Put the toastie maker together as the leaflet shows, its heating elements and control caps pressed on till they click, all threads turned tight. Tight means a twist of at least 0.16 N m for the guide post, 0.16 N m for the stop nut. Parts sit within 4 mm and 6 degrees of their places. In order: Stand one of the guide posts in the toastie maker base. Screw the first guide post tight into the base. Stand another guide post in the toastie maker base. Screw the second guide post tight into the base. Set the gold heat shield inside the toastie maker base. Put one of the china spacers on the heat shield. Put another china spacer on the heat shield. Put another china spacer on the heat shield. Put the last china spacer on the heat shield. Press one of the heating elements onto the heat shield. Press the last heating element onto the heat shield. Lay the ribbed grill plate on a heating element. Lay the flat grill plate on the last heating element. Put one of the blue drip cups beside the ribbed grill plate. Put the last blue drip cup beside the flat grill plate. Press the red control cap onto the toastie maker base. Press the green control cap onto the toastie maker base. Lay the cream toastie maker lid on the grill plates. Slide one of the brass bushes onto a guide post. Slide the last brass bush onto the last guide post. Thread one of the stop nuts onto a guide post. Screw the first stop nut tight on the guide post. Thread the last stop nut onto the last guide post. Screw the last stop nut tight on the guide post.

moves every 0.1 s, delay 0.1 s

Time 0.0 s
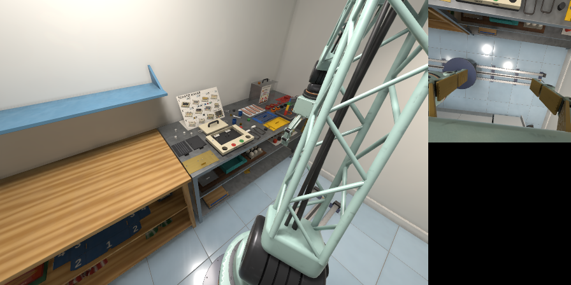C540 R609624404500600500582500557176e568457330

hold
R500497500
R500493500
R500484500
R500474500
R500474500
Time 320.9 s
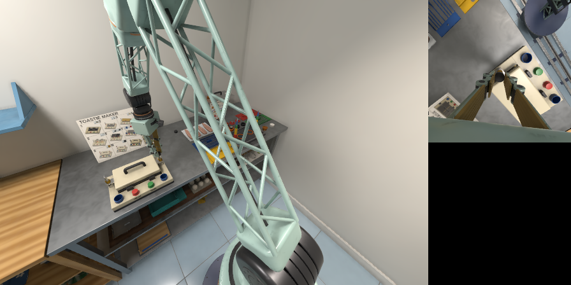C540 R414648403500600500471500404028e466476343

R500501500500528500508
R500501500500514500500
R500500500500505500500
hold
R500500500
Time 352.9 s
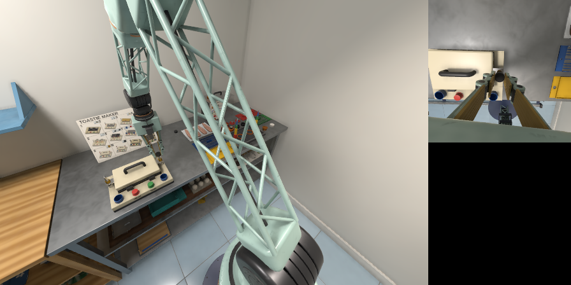C540 R414649403500600499594500533028e466476344

R500500500500541500500
R500500500500541500500
R500500500500541500500
R500500500500541499500
R500500500500541499500
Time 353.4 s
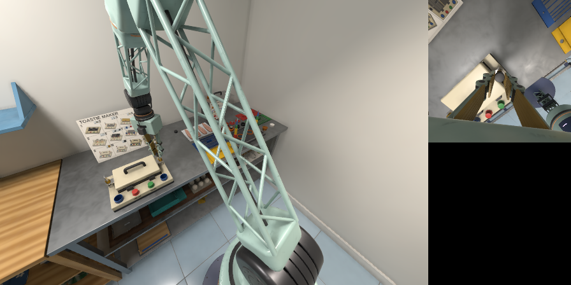C540 R414649403500600499594500466028e466476344

R500500500500541500500
R500500500500541500500
R500500500500541499500
R500500500500541499500
R501500499500541500500
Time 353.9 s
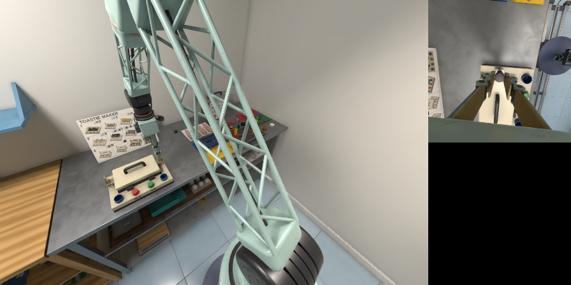C540 R414649403500600500545500411028e466476344

R501500499500539500500
R500500499500527499500
R500500499500514499500
R501500499500505500500
hold
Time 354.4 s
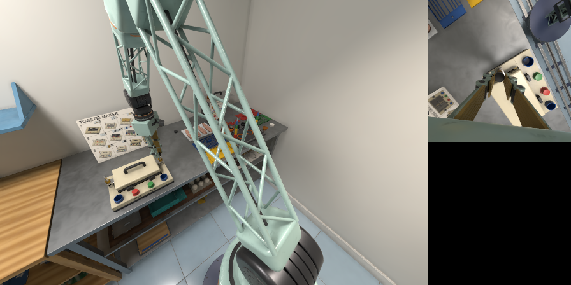C540 R414649403500600500490500400028e466476344

hold
R500500499500512499500
R500500499500522500500
R501500499500519500500
R501500499500511500500
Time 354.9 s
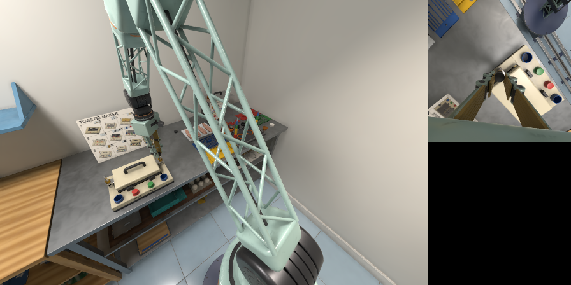C540 R414649403500600500473500404028e466476344

hold
hold
hold
R500500499500511499500
R500500499500522499500
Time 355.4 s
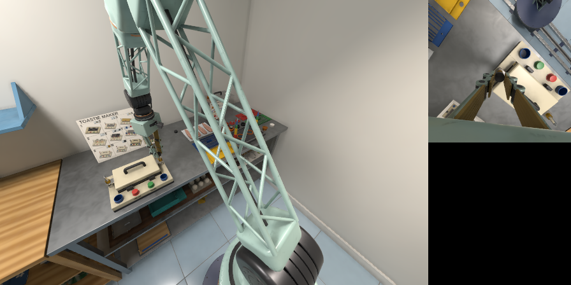C540 R414649403500600500462500408028e466476344

R501500499500519500500
R501499499500511500500
hold
hold
hold
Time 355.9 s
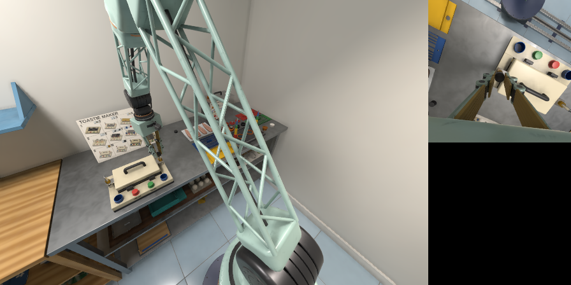C540 R414649403500600500441500420028e466476344

R500499499500500500510
R500499499500500500508
hold
hold
hold
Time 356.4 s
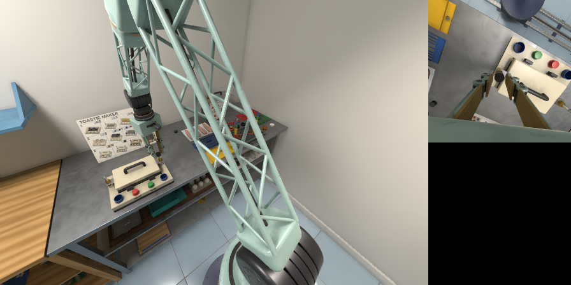C540 R414648403500600500440500420037e466476344

hold
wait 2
R500500500500486500500
R500500500500473499500
R500500500500467499500
R500501500500467500500
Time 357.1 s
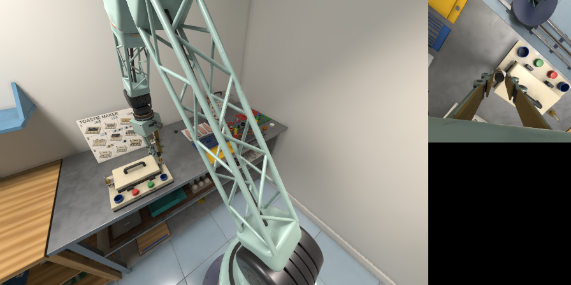C540 R414648403500600500462500407036e466476344

R501501500500467500500
R501500500499469500483
R500500500499477500500
R500500501500488500500
R500500500500496500500
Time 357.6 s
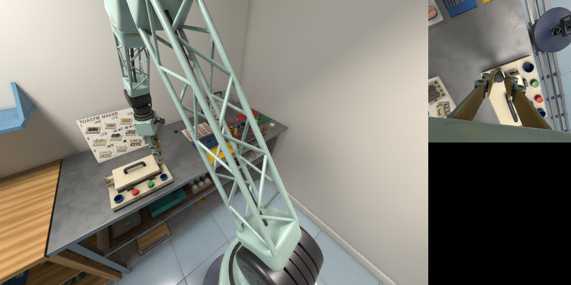C540 R414649403500600500514500401029e466476344

R500500499500499500500
hold
hold
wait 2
R500500499500512500500
R500500499500522500500
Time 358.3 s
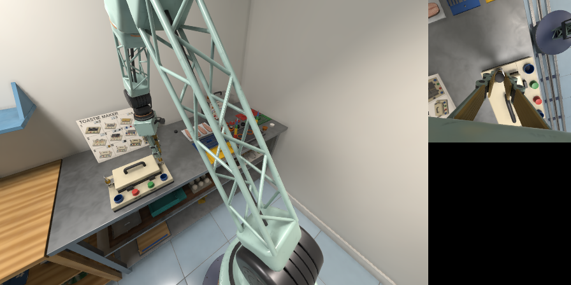C540 R414649403500600500515500401028e466476344

R500500499500520500500
R500500499500512500500
R500500499500506500500
hold
hold
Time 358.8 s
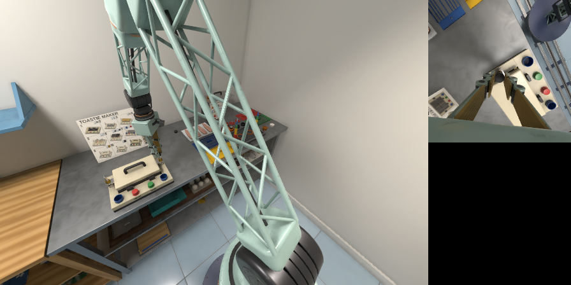C540 R414649403500600500489500401028e466476344

R500500500500500500510
R500500499500500500508
hold
hold
hold
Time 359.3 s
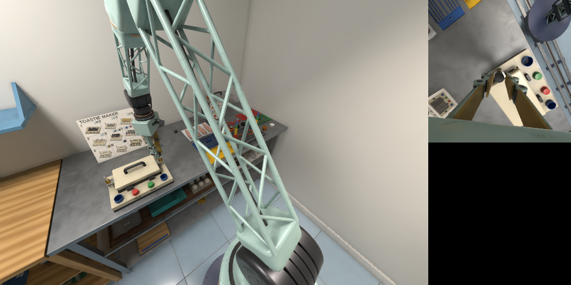C540 R414649403500600500489500401036e466476344

hold
R499500501500484500500
R499500501500468500500
R500500500500462500500
R501500500500461500500
R500500500500461500500
